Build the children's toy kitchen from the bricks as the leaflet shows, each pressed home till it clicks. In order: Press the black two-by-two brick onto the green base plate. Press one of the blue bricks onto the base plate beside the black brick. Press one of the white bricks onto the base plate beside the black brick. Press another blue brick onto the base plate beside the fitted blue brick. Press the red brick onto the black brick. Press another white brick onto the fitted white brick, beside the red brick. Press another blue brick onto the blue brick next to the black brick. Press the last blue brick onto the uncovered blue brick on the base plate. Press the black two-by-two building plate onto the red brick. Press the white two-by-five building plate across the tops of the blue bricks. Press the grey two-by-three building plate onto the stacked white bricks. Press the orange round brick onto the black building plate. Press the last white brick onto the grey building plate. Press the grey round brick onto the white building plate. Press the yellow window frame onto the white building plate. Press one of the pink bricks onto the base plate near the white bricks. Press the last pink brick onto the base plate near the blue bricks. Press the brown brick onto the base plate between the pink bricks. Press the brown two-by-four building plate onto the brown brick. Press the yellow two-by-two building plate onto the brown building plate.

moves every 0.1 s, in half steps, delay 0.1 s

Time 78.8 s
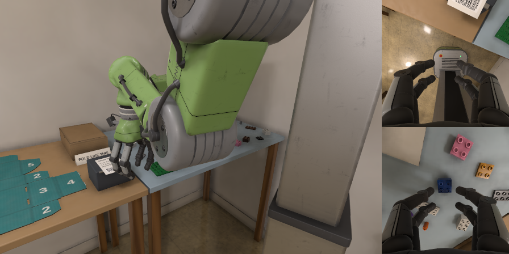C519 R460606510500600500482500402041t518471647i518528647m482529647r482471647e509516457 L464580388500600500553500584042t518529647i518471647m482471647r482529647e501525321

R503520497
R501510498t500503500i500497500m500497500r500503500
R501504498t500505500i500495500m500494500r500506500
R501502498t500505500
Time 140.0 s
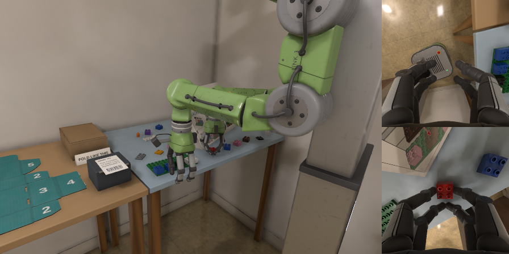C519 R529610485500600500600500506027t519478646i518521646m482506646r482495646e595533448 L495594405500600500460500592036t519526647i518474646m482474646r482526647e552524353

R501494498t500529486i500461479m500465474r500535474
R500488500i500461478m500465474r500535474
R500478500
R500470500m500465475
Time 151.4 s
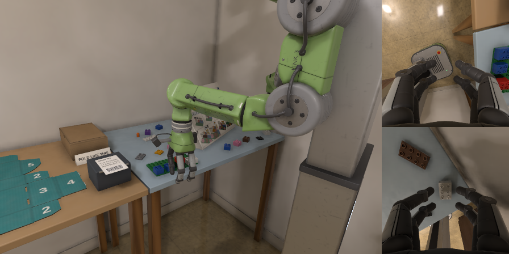C519 R615601559500600499600500504042t519471646i518529647m482529646r482471647e601524485 L496594405500600500460500592036t519526647i518474646m482474646r482526647e552524353

hold
R500502500
R500508500502500501500
R499518497502498501500
R499528497
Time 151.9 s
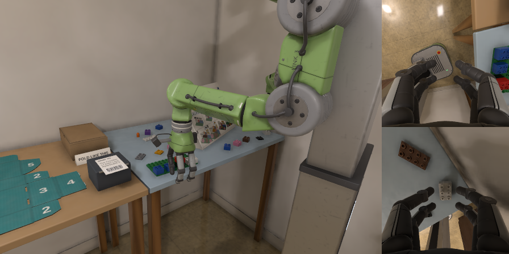C519 R615602560500600500600500505042t519471646i518529647m482529646r482471647e601524485 L496594405500600500460500592036t519526647i518474646m482474646r482526647e552524353

R499530497
R499526497
R499520497
R499512497t500502500i500497500m500498500r500503500
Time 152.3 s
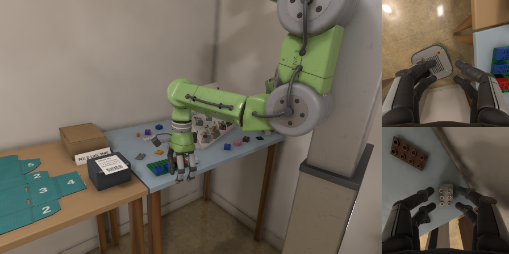C519 R615609559500600500600500505042t519471646i518529647m482529646r482471647e601525487 L496594405500600500460500592036t519526647i518474646m482474646r482526647e552524353

R500504500t500504500i500495500m500495500r500505500
R499502497r500505500
Rt500504500i500495500m500496500r500505500
Rt500504500i500495500m500496500r500505500
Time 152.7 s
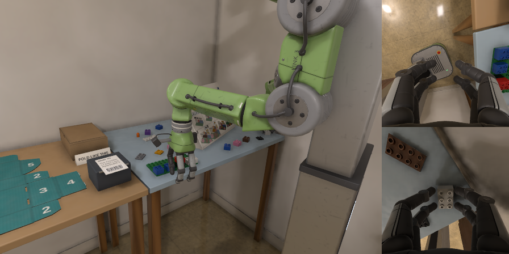C519 R615610559500600500600500505034t519475646i518524647m482525646r482476647e601525487 L496594405500600500460500592036t519526647i518474646m482474646r482526647e552524353

Rt500504500i500495500m500496500r500505500
Rt500501500i500499500m500495500r500501500
Rt500509497i500485495m500485495r500515495
Rt499520492i500470486m500471487r500530486
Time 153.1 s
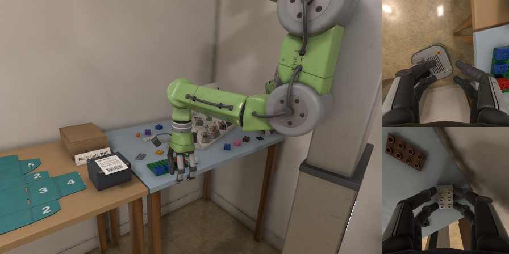C519 R615610559500600500600500505029t519477647i518522647m482523647r482478647e601525487 L496594405500600500460500592036t519526647i518474646m482474646r482526647e552524353

Rt499529486i500460477m500461478r500541476
Ri500462478m500462479
R501492498t500527487i500462479r500540478
R501486498r500539479
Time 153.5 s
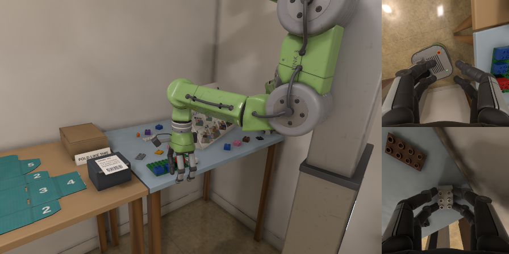C519 R615610559500600500600500505025t518479645i518520646m482521646r482480646e601525487 L496594405500600500460500592036t519526647i518474646m482474646r482526647e552524353

R498478499
R498470499
R501466498
R500468496
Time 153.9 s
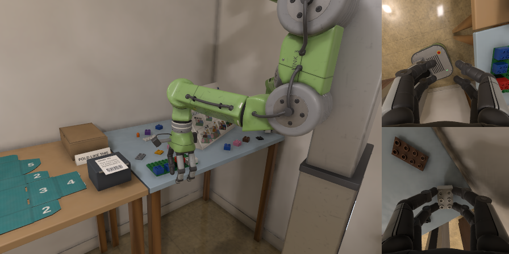C519 R615606560500600500600500505025t518479645i518520646m482521646r482480646e601525486 L496594405500600500460500592036t519526647i518474646m482474646r482526647e552524353

R499474497
R499484497
R500492500
hold
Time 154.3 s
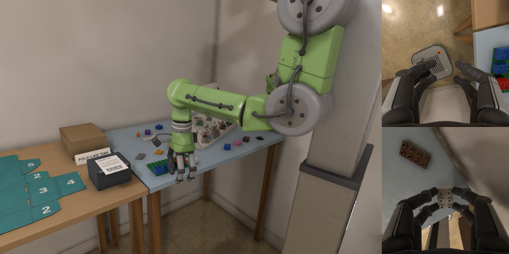C519 R615601559500600500600500505025t518479645i518520646m482521646r482480646e601524485 L496594405500600500460500592036t519526647i518474646m482474646r482526647e552524353

hold
hold
R491496495
R481496489501502498500
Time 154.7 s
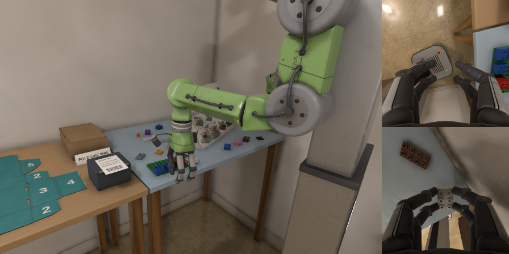C519 R614601559500600500600500505025t518479645i518520646m482521646r482480646e600524485 L496594405500600500460500592036t519526647i518474646m482474646r482526647e552524353

R464494482501508498500
R449494473500512500500
R433492460500514500500
R422490447500518500500
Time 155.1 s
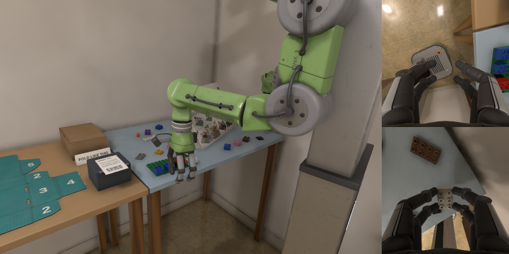C519 R604599554501600501600499497025t518479645i518520646m482521646r482480646e596527477 L496594405500600500460500592036t519526647i518474646m482474646r482526647e552524353

R414488440499520502500
R411488443499520502500
R405490449499520502500
R403492457500522500500
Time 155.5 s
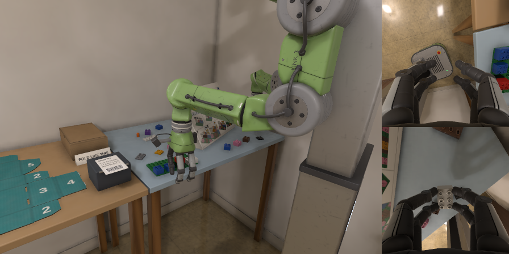C519 R585597542501600501598500482025t518479645i518520646m482521646r482480646e592529465 L495594405500600500460500592036t519526647i518474646m482474646r482526647e552524353

R399496459499522502500
R398498461499520502500
R401498456499520502500
R405496449499522502500
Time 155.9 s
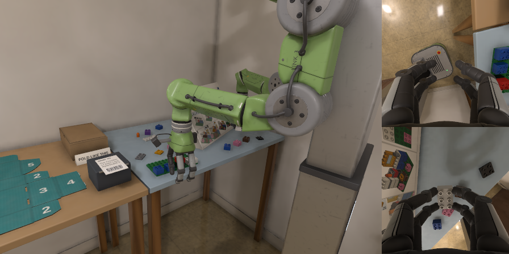C519 R563596533501600501594499467025t518479645i518520646m482521646r482480646e589530460 L495594405500600500460500592036t519526647i518474646m482474646r482526647e552524353

R411498438499522502500
R418498430499520502500
R428498420499520502500
R437498412499520502500
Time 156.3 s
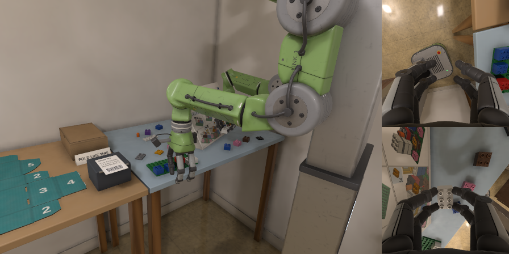C519 R545596518501600501588499452025t518479645i518520646m482521646r482480646e589531455 L495594405500600500460500592036t519526647i518474646m482474646r482526647e552524353

R447498406499522502500
R454500403499522502500
R455500401499520502500
R451498403499520502500
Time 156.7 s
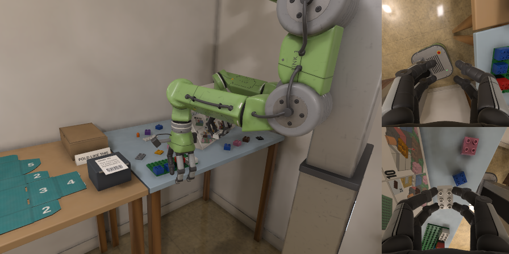C519 R535595500501600501580500440025t518479645i518520646m482521646r482480646e593532450 L495594405500600500460500592036t519526647i518474646m482474646r482526647e552524353

R445498407497522501500
R436500411497522501500
R427498417499520502500
R425498421496520502500
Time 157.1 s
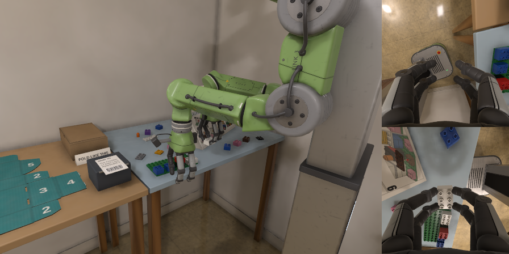C519 R521595478501600501569500427025t518479645i518520646m482521646r482480646e592533449 L495594405500600500460500592036t519526647i518474646m482474646r482526647e552524353

R427500431496520502500
R433504439497518501500
R448514454499512502500
R465526469499508502500
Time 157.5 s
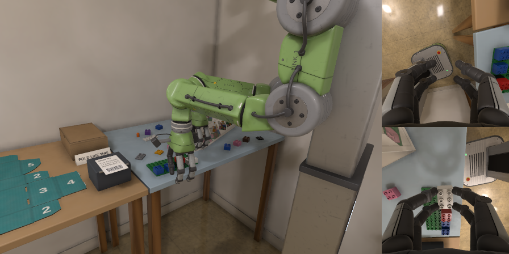C519 R508596465501600500559500420025t518479645i518520646m482521646r482480646e584533451 L495594405500600500460500592036t519526647i518474646m482474646r482526647e552524353

R481528485
R493522496499502502500
R500512500
R503506499
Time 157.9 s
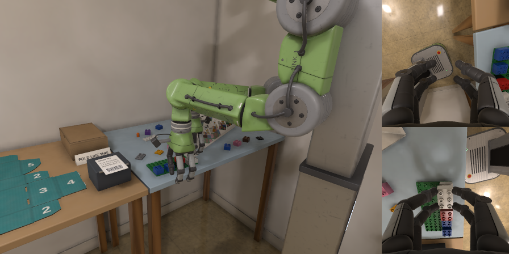C519 R504601462500600500557500418025t518479645i518520646m482521646r482480646e580534451 L495594405500600500460500592036t519526647i518474646m482474646r482526647e552524353

hold
Ri499462479m499462479r499539479
Rt501527487i499462479m499462479r499539479
Ri499462479m499462479r499539479
Ri499462479m499462479r499539479
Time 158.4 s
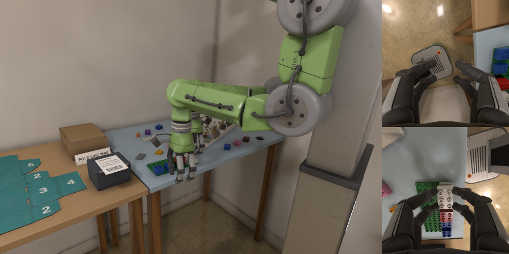C519 R504602462500600500557500418025t519479645i518520646m482521646r482480646e580534451 L495594405500600500460500592036t519526647i518474646m482474646r482526647e552524353

Ri499462479m499462479r499539479
R502500501i499462479m499462479r499539479
R503500502i499462479m499462479r499539479
Ri499462479m499462479r499539479
Ri499462479m499462479r499539479
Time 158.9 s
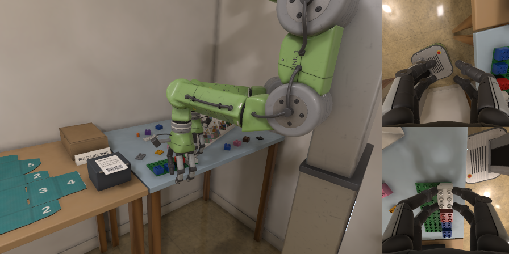C519 R505602462500600500557500418025t519479645i518520646m482521646r482480646e580534451 L495594405500600500460500592036t519526647i518474646m482474646r482526647e552524353

Ri499462479m499462479r499539479
Ri499462479m499462479r499539479
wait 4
R500500496500502500500
hold
R500502496500502500500
hold
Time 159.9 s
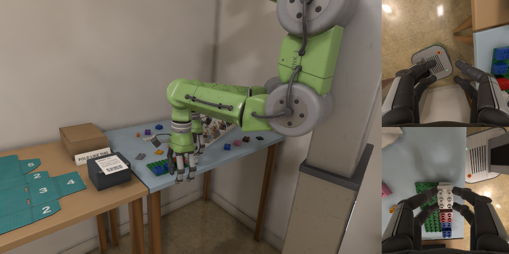C519 R504602462500600500556500417025t519479645i518520646m482521646r482480646e580534451 L495594405500600500460500592036t519526647i518474646m482474646r482526647e552524353

R501504498
R502506501
hold
R499500502
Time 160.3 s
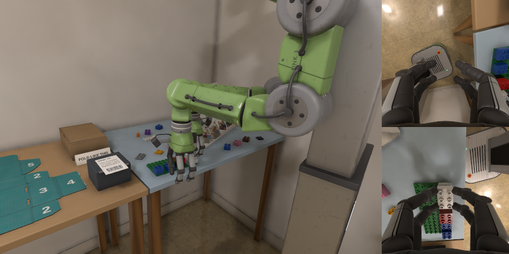C519 R504603462500600500556500417025t519479645i518520646m482521646r482480646e580534451 L495594405500600500460500592036t519526647i518474646m482474646r482526647e552524353

R500500500
R499500497
R502502497
hold
R504502500
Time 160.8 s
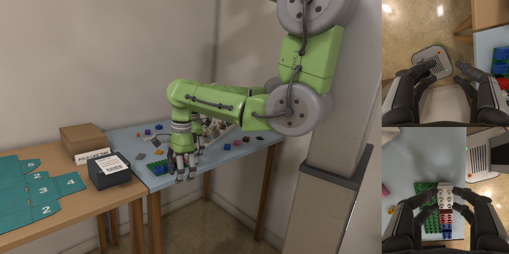C519 R504603462500600500556500417025t519479645i518520646m482521646r482480646e580534451 L495594405500600500460500592036t519526647i518474646m482474646r482526647e552524353

R503502502
R503506502
R502512501
R502516501
R502520501
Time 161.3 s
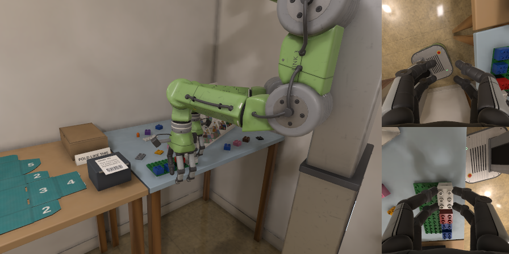C519 R504604462500600500556500417025t519480645i518520646m482521645r482480646e580534451 L495594405500600500460500592036t519526647i518474646m482474646r482526647e552524353

R502524501
R502522501
R502524501
hold
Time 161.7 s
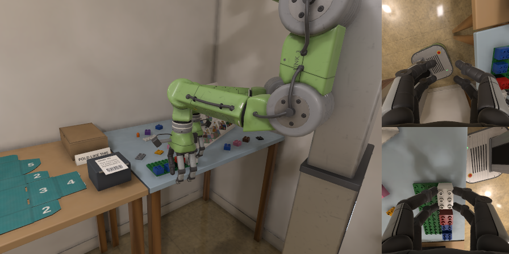C519 R504604462499600500556500417025t519480645i518520645m482521645r482480645e580534451 L496594405500600500460500592036t519526647i518474646m482474646r482526647e552524353

Rt499526488m500462480
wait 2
R502512501t500514495i500479492m500479492r500521492
R502502501t501500500i500499500m500499500r500501500
R500500500t500499500i500501500m500501500r500499500
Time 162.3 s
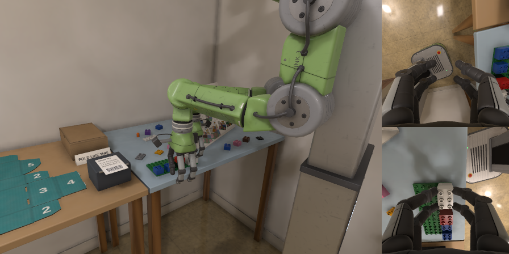C519 R504604462500600500556500417026t519479645i518521646m482521646r482480646e580534451 L496594405500600500460500592036t519526647i518474646m482474646r482526647e552524353

R501498498t500499500i500501500m500501500r500499500
Rt500499500i500501500m500501500r500499500
hold
hold
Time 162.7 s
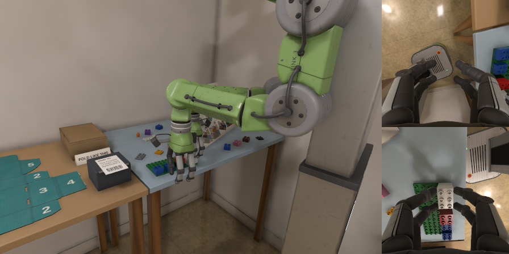C519 R504604462500600500556500417030t519477645i518523646m482524646r482477646e580534451 L495594405500600500460500592036t519526647i518474646m482474646r482526647e552524353

R502492501
R502480501t500498500i500501500m500501500r500498500
R502462501t500497500i500502500m500502500
R509450505500496500500i500504500m500503500r500496500
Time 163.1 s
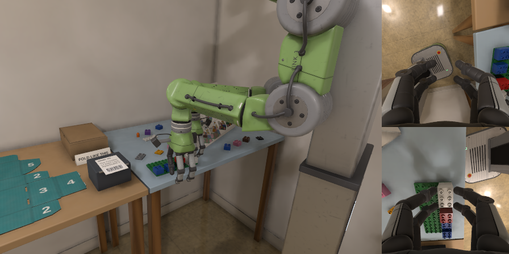C519 R504601462500600500556500417032t519476645i518524646m482524646r482476646e581534451 L495594405500600500460500592036t519526647i518474646m482474646r482526647e552524353

R530456524500486500500t499497500m500503500r500496500
R554472542500474500500t499498500i500503500m500503500
R568490555500468500500t499498501r500498500
R574504560501464498500
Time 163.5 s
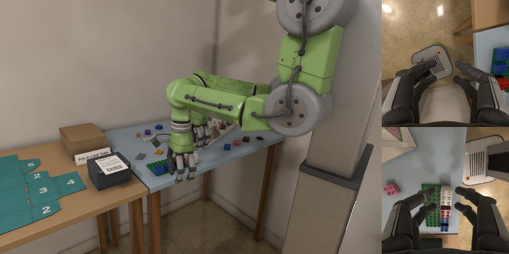C519 R512593468499600500566500425039t518473646i518528646m482528646r482472646e589533450 L495594405500600500460500592036t519526647i518474646m482474646r482526647e552524353

R576512561501464498500t500499501e545490486 Le500502500
R576514561501462498500r500499500
R577514559501462498500
R573514557501464498500
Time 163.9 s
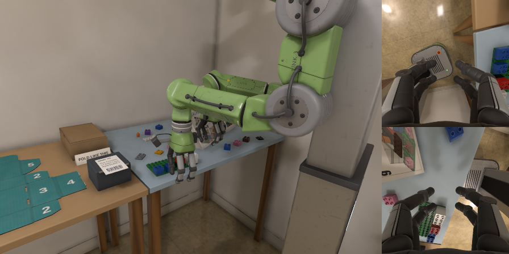C519 R528595482500600499584500446041t518471647i518528646m482528646r482472646e598531447 L495594405500600500460500592036t519526647i518474646m482474646r482526647e552524353

R570512556503466499500
R564512550503470499500
R552514543501474498500
R540514534501478498500
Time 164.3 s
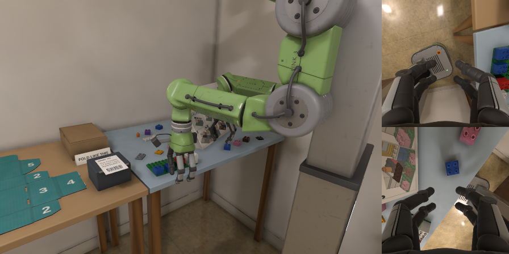C519 R542598493500600500595500468041t518471647i518528646m482528646r482471646e600530443 L495594405500600500460500592036t519526647i518474646m482474646r482526647e552524353

R528512523501486498500
R518512513500492500500
R509508508
R502502504503498499500
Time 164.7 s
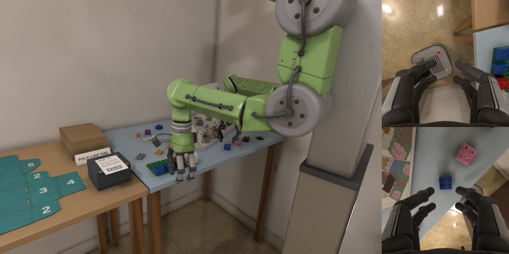C519 R548600497500600499597500477041t518471647i518528646m482528646r482471646e600530442 L495594405500600500460500592036t519526647i518474646m482474646r482526647e552524353

R500500500
R501500498500500500500
hold
R500500500
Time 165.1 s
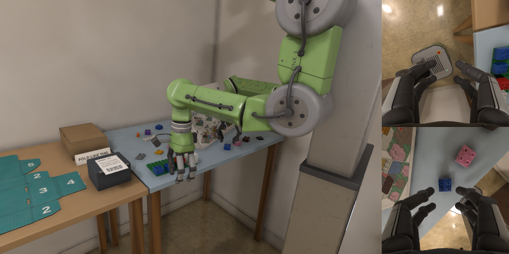C519 R548601498500600500598500478041t518471647i518528646m482528646r482471646e600530442 L495594405500600500460500592036t519526647i518474646m482474646r482526647e552524353

hold
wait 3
R500504500
R500510500
R501520498500498500500
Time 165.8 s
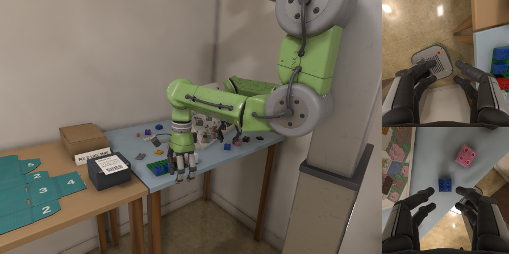C519 R548602498500600500597500478041t518471647i518528646m482528646r482471646e600530442 L495594405500600500460500592036t519526647i518474646m482474646r482526647e552524353

R501528498
R501532498
R500528500502500501500
R500520500
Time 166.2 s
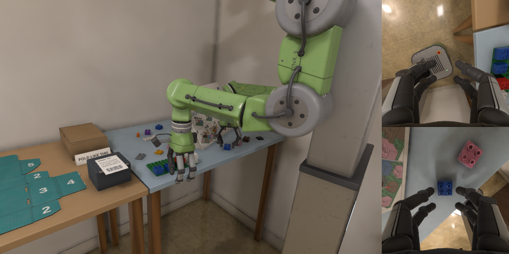C519 R548608498500600500598500479041t518471647i518528646m482528646r482471646e599532443 L495594405500600500460500592036t519526647i518474646m482474646r482526647e552524353

R501512498t500503500i500498501m500498501r500502501
R501508498t500505500i500496501m500496501r500504501
Rt500505500i500496500
Rt500505500i500494500m500495500r500506500
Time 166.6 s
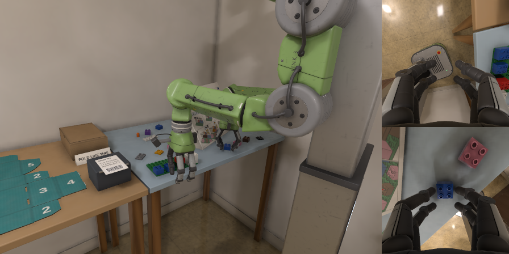C519 R548610498500600500598500479034t518476647i518525647m482526647r482474647e599532443 L495594405500600500460500592036t519526647i518474646m482474646r482526647e552524353

Rt500505500i500494500m500494500r500506500
Rt500505500i500495500m500494500r500506500
Rt500500499i500500499m500494500r500506500
Rt500499500m500494500r500506500
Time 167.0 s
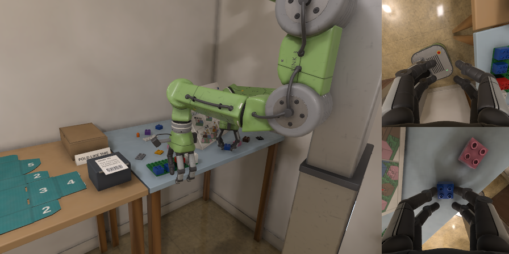C519 R548610498500600500598500479029t518478647i518523647m482519647r482481647e599532443 L495594405500600500460500592036t519526647i518474646m482474646r482526647e552524353

Rm500494500r500506500
Rm500494500r500506500
Rm500494500r500506500
Ri500501500m500494499r500506499
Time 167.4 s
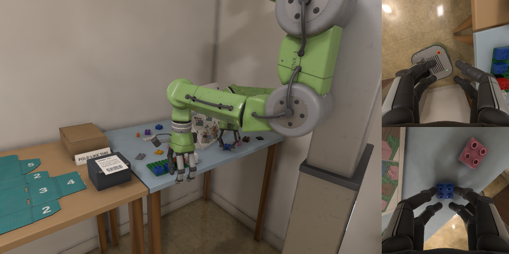C519 R548610498500600500598500479031t518477647i518524646m482513647r482487647e599532443 L495594405500600500460500592036t519526647i518474646m482474646r482526647e552524353

Rm500494499r500506499
Rm500494500r500506500
Rr500505500
Rt500507498i500492498m500493497r500507497
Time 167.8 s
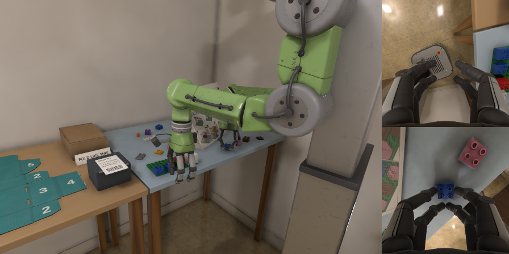C519 R548610498500600500598500479031t518477647i518525646m482507647r482493647e599532443 L495594405500600500460500592036t519526647i518474646m482474646r482526647e552524353

Rt500519493i500476491m500478487r500522487
Rt500503499i500498500m500495498r500505498
Rt500512495i500483494m500481490r500519490
R501496498t500522490i500468486m500468480r500532480
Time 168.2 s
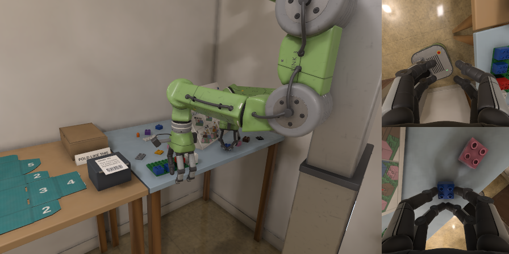C519 R548610498500600500598500479027t518480646i518523646m482506646r482494646e599532443 L495594405500600500460500592036t519526647i518474646m482474646r482526647e552524353

R501488498t500528486i500460478m500461471r500539471
R500478500i500461479m500462472r500538472
R500472500
R500468500
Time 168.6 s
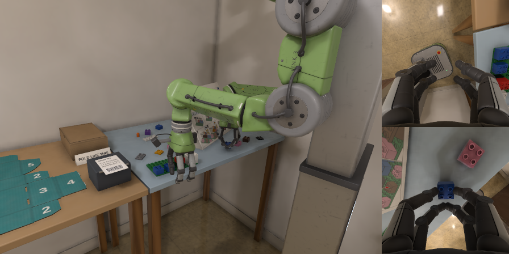C519 R548606498500600500598500479025t518481646i518522645m482505646r482495646e600531442 L495594405500600500460500592036t519526647i518474646m482474646r482526647e552524353

R500468500
R501476498
R500486500
R500494500
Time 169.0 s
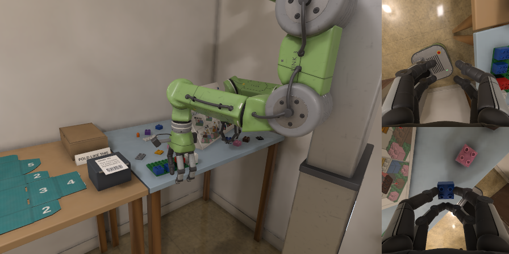C519 R548601498500600500598500479025t518481646i518522645m482505646r482495646e600531442 L495594405500600500460500592036t519526647i518474646m482474646r482526647e552524353

hold
hold
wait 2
R494498494500502500500
R486496488500504500500
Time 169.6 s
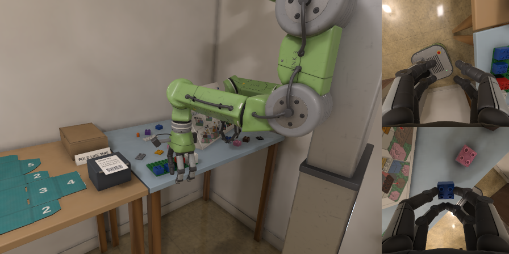C519 R548601498500600500598500478025t518481646i518522645m482505646r482495646e600530442 L495594405500600500460500592036t519526647i518474646m482474646r482526647e552524353

R473492478500508500500
R459488467500514500500
R441484455500518500500
R429482446499522502500
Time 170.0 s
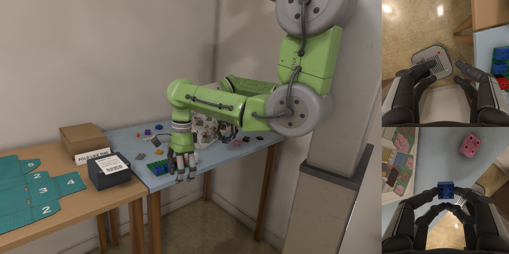C519 R541599492500600501596500471025t518481646i518522645m482505646r482495646e600531444 L495594405500600500460500592036t519526647i518474646m482474646r482526647e552524353

R423480441497524501500
R418478438497526501500
R416478437500526500500
R417478435500526500500
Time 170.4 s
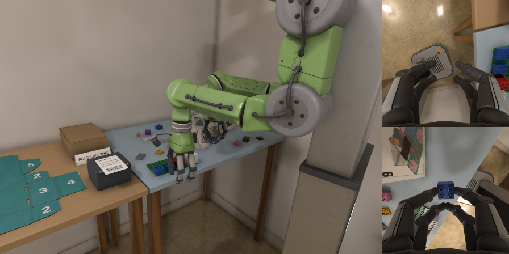C519 R524594479500600501589500454025t518481646i518522645m482505646r482495646e593531449 L495594405500600500460500592036t519526647i518474646m482474646r482526647e552524353

R417480435499526502500
R417484435497528501500
R417490435497528501500
R416494437499526502500
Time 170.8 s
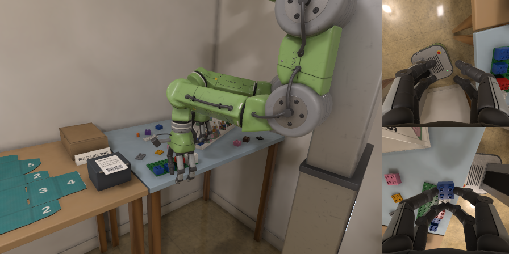C519 R506591465501600501578500437025t518481646i518522645m482505646r482495646e579531451 L495594405500600500460500592036t519526647i518474646m482474646r482526647e552524353

R416498437499526502500
R418502438499526502500
R427512443499524502500
R440524452499520502500
